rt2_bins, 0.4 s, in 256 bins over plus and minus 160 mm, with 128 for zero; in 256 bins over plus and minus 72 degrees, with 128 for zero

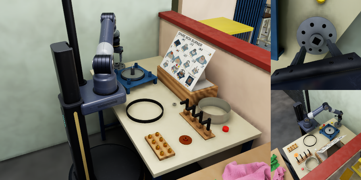R 362 518 90, 0 -1 -100, -65 76 -1, 65. Base. Camera -369 -1248 965, 39 76 -53, 88 -47 -2

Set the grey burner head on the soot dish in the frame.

0 125 129 110 128 128 128 105 128 128 128
